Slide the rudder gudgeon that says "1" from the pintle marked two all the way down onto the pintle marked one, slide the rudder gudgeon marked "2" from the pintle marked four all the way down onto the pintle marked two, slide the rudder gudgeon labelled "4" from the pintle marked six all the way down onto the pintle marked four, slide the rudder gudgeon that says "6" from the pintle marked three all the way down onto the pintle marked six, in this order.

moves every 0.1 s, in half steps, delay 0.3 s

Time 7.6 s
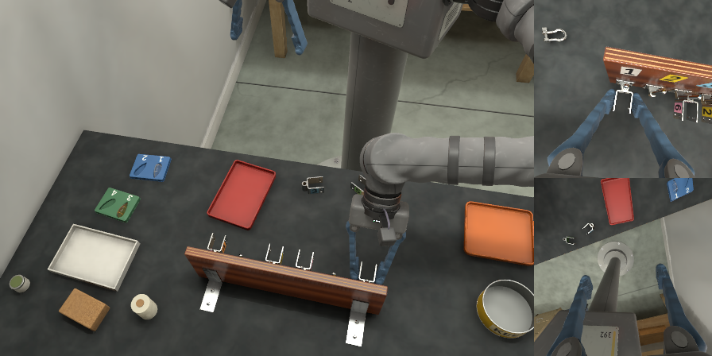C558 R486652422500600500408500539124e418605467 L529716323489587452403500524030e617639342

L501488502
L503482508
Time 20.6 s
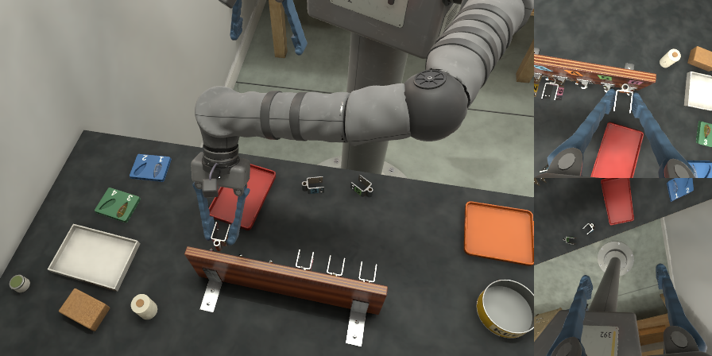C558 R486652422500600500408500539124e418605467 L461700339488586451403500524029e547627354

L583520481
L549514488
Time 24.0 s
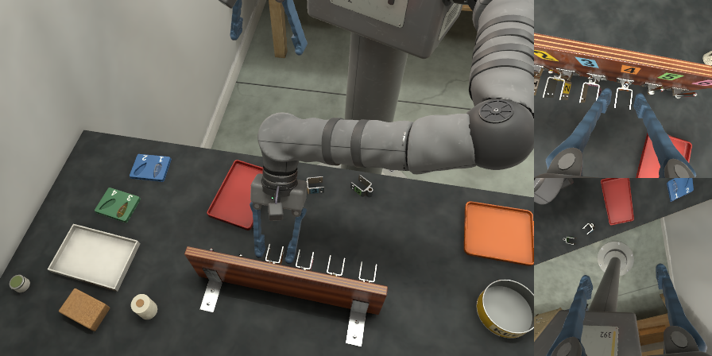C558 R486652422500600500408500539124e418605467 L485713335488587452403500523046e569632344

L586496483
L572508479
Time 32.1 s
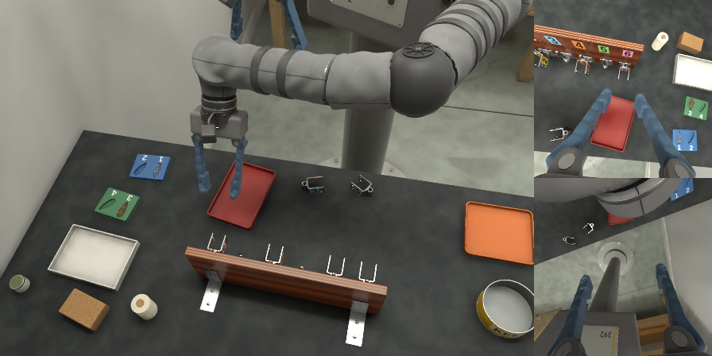C558 R486652422500600500408500539124e418605467 L459690362488587452403500524046e542618360

hold
hold
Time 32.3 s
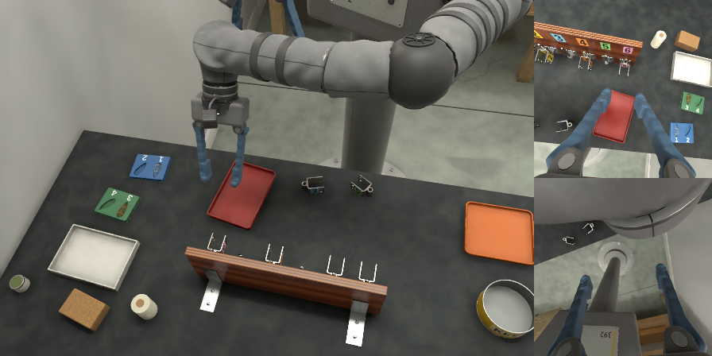C558 R486652422500600500408500539124e418605467 L460687366488587452403500524046e541615361

hold
hold
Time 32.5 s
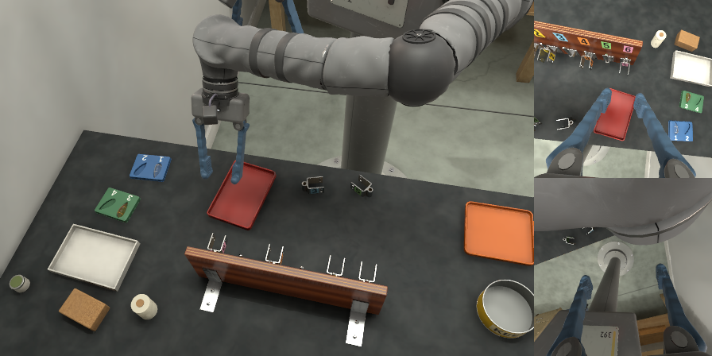C558 R486652422500600500408500539124e418605467 L460687366488587452403500524046e541615361

hold
hold
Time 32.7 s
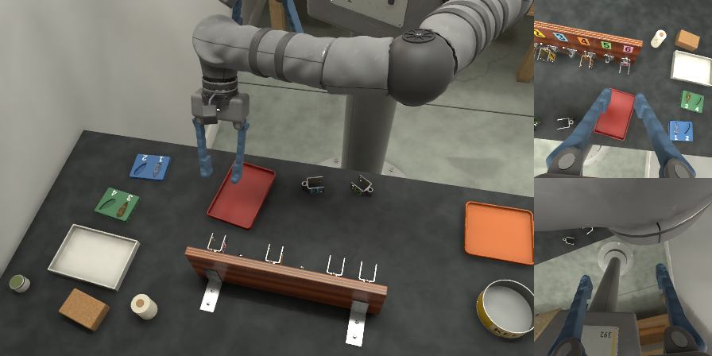C558 R486652422500600500408500539124e418605467 L460687366488587452403500524046e541615361

hold
hold
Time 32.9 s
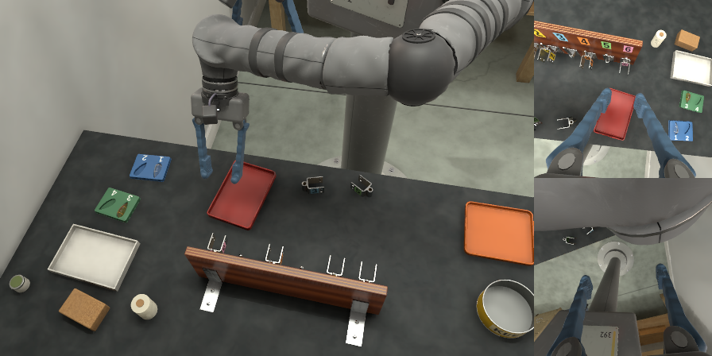C558 R486652422500600500408500539124e418605467 L460687366488587452403500524046e541615361

hold
hold
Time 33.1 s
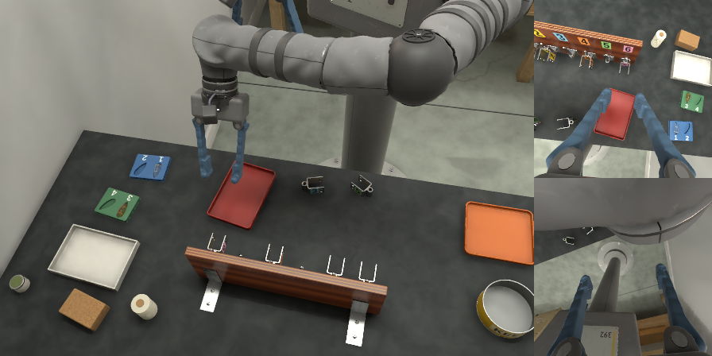C558 R486652422500600500408500539124e418605467 L460687366488587452403500524046e541615361

hold
hold
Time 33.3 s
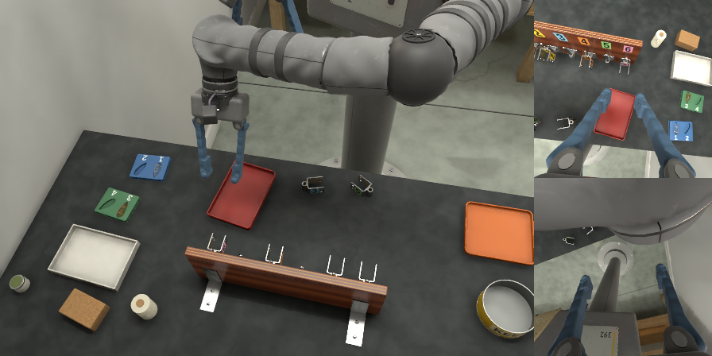C558 R486652422500600500408500539124e418605467 L460687366488587452403500524046e541615361

done
